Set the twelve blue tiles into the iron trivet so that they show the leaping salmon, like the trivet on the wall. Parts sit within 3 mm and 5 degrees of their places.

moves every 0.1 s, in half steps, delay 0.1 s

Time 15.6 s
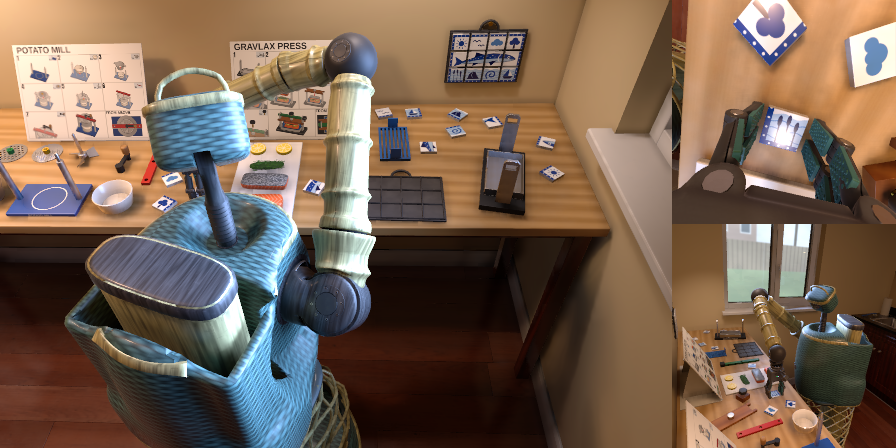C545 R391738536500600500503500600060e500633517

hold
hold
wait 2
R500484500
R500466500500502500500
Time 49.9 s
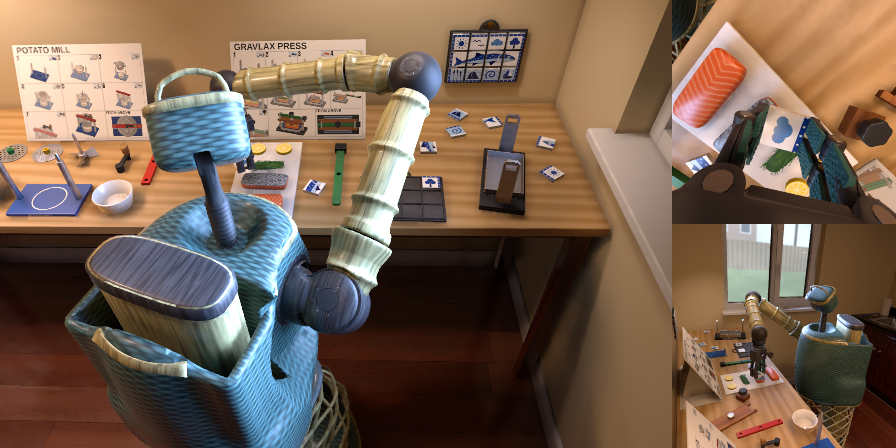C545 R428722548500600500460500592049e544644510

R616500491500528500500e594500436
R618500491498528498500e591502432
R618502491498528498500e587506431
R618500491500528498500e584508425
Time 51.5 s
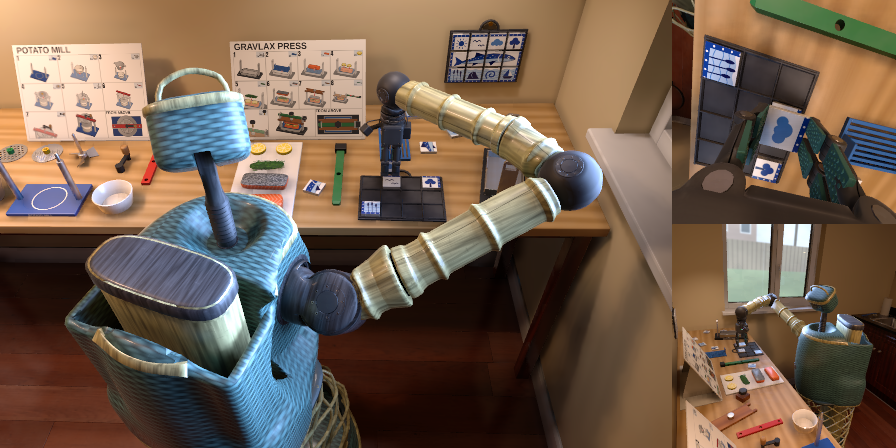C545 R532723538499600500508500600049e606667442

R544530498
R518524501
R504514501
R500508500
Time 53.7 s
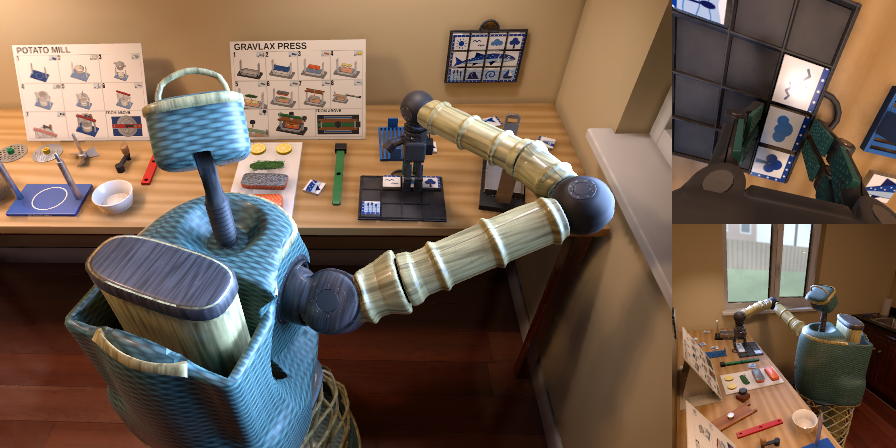C545 R541735537500600500507500600063e609672439

hold
R500484500500502500500e500502500
R501466504500506500500
R501440518500520500500
R501422536500534500500
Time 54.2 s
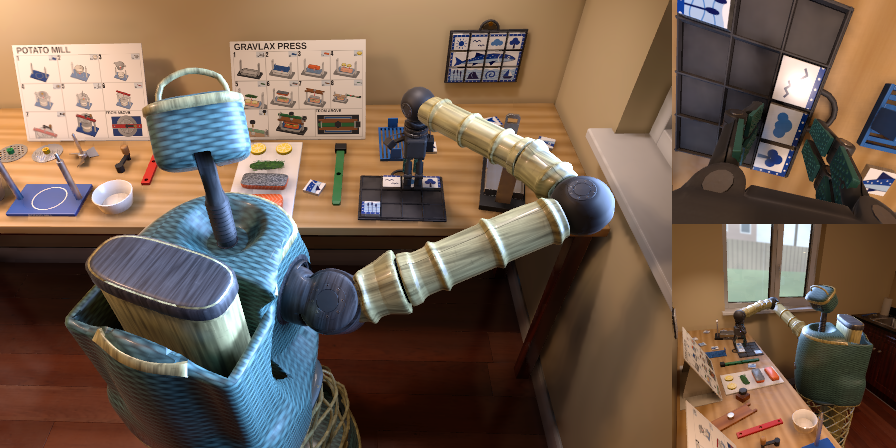C545 R541730538500600500511500599063e608669439

R504434568500540500500e474460544
R510460596500544498500e468468569
R514486611500546498500e463474582
R512496613500544500500e461478582
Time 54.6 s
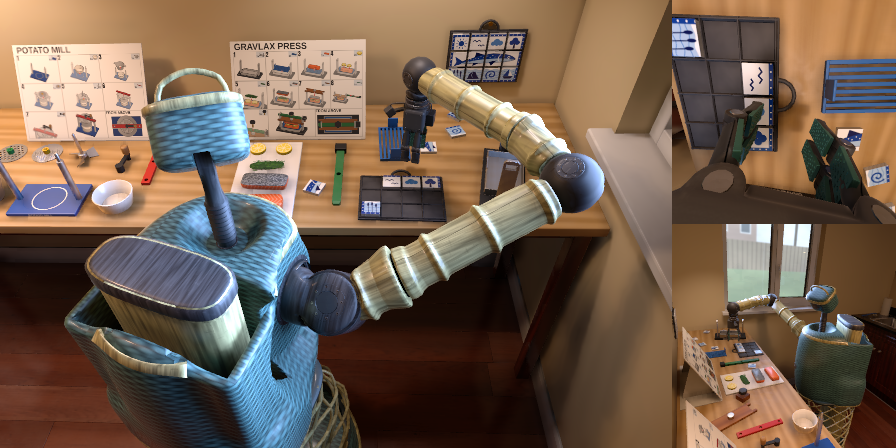C545 R543718555500600499542501591063e601661453

R510500612502544500500e460482583
R513502615502546498500e456486585
R513504615502546498500e452490586
R513502615502544498500e450496584
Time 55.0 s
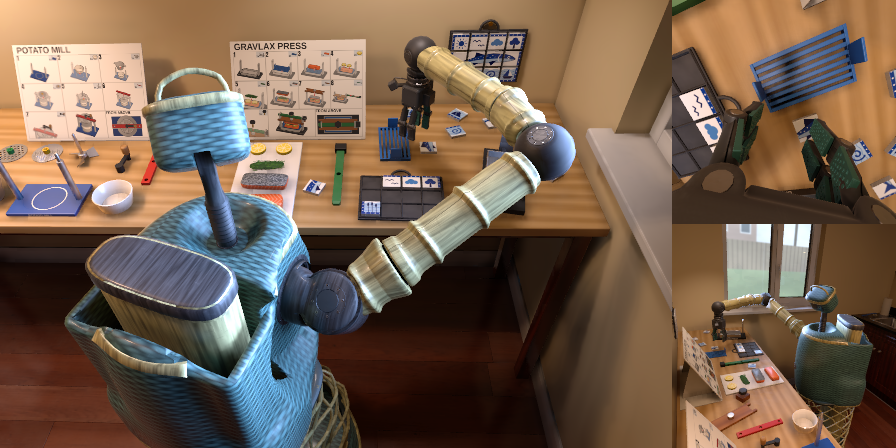C545 R547717580499600499570501571063e591658472

R513502615502544498500e444500587
R512502613504544497500e442502585
R512504613504546497500e438508588
R512508611502546498500e432516589
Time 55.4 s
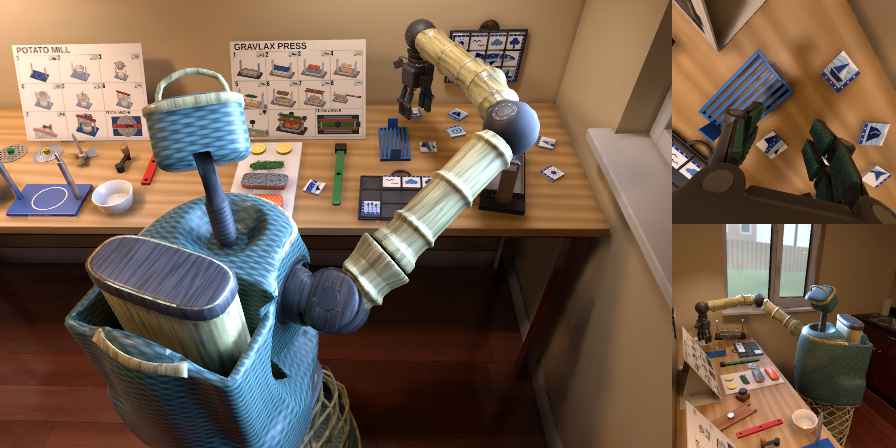C545 R550717605500600499590501544063e578659492

R511526605502544498500e434528586
R509542592502540498500e442536575
R508546557504530497500
R504544526504520499500
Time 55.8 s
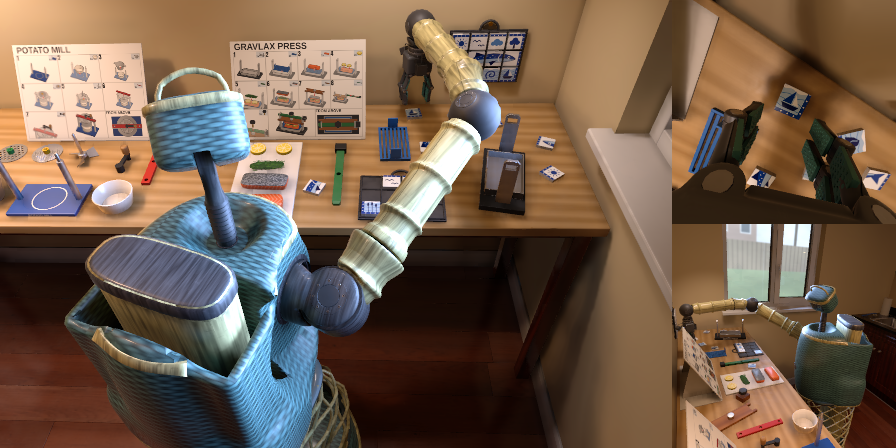C545 R552723627500600499599501513063e566665509

R503528506
R500516502
hold
R500502498500500498500
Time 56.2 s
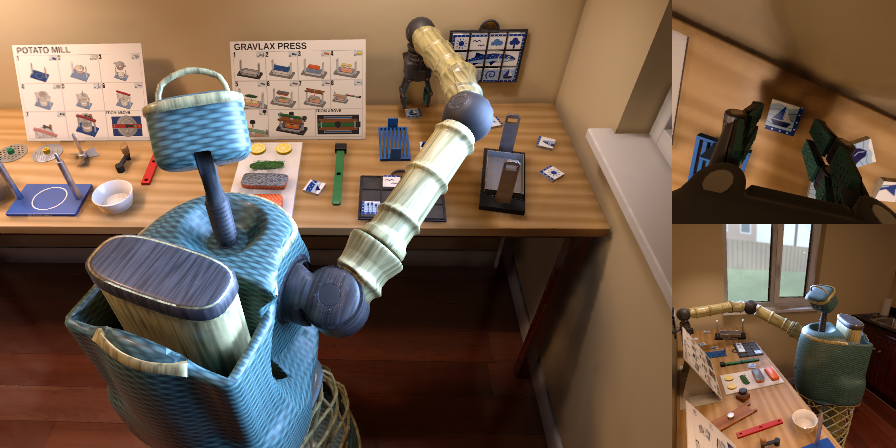C545 R553729629499600500600501507063e566667509

hold
hold
hold
R500514500
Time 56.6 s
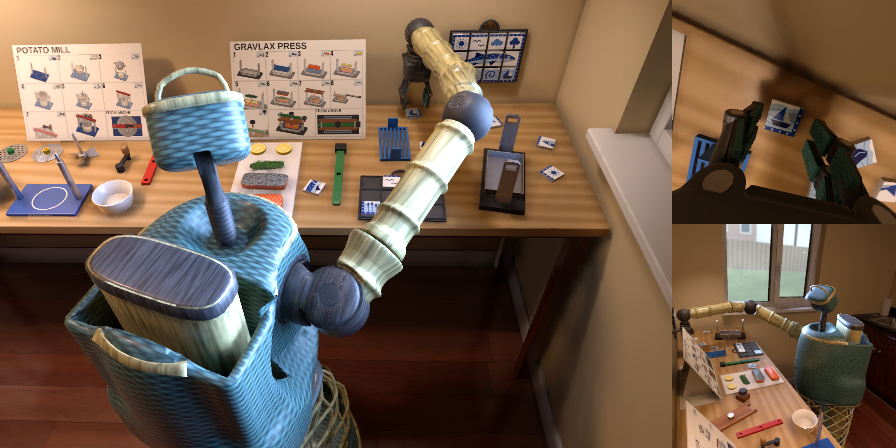C545 R553729628500600500600500507063e566667509

R500528500500502500500
R500534500
R500530500
R500520500e506516501
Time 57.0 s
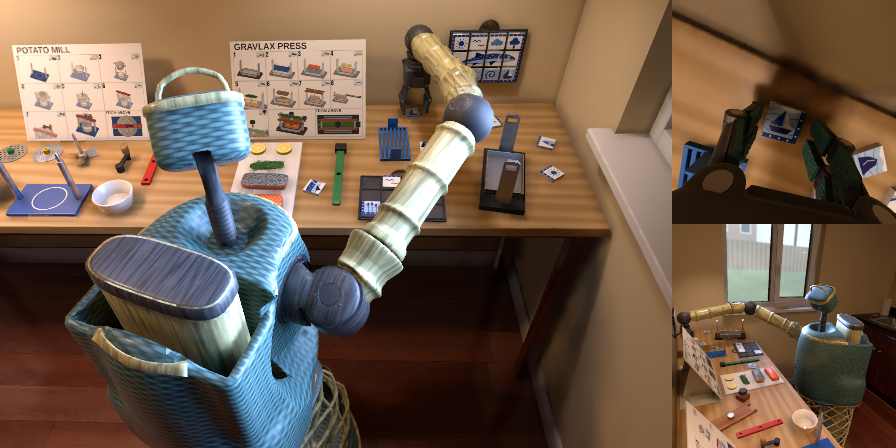C545 R553736628500600500600500506063e567669510

R500512500
R500506500
hold
hold
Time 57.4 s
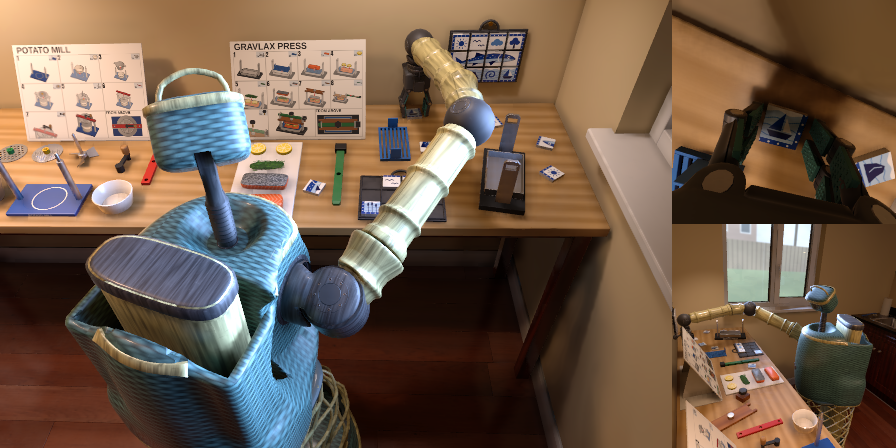C545 R553737628500600500600500506063e567671510

R498500500500500500477
R500500500
hold
hold
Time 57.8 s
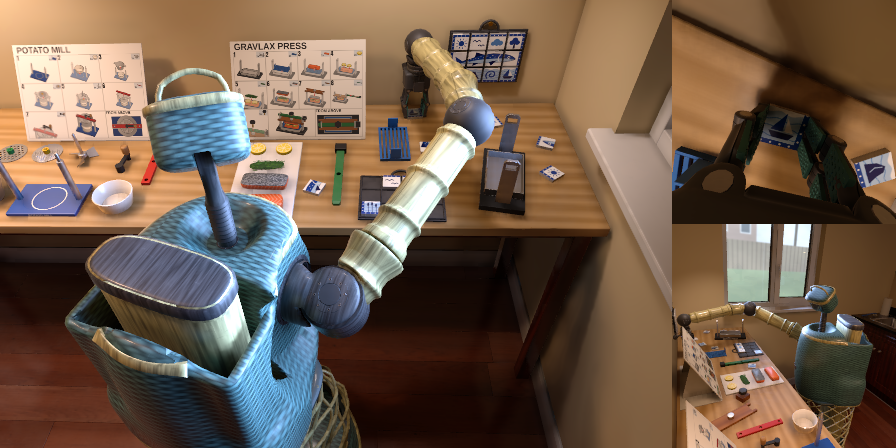C545 R553738628500600500600500506049e567671510

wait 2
R498486500
R497470496
R500446484
R501430464500502500500
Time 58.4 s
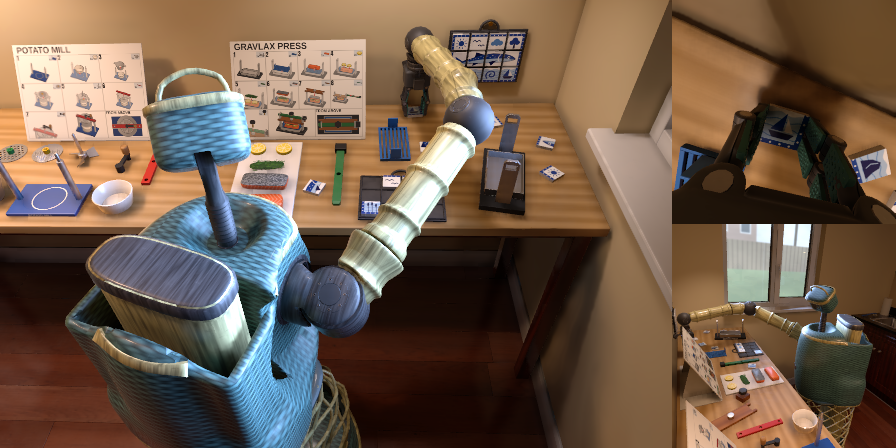C545 R553733628500600500600500506049e567667508

R500440433500504500500e542460439
R501462407
R503484393498504502500
R502494387498504502500e563476406
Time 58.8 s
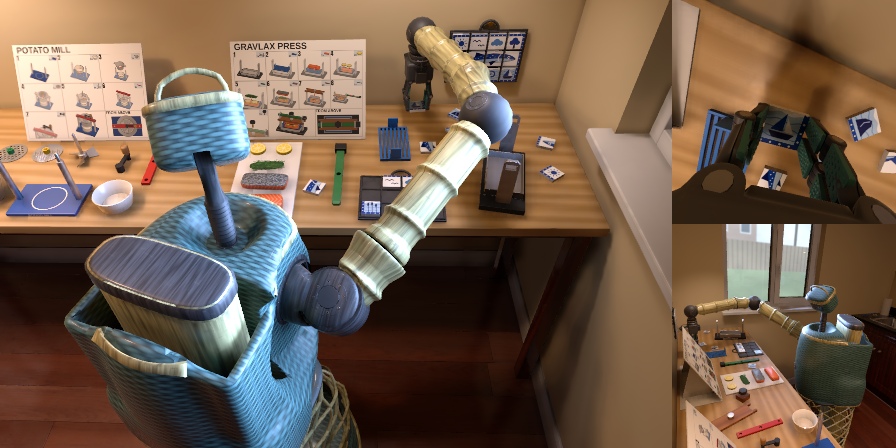C545 R553722611501600501600499504049e578658491

R499498385498504500500e561484404
R501500385e555488405
R501500385498504502500e551492406
R501500383e547496404
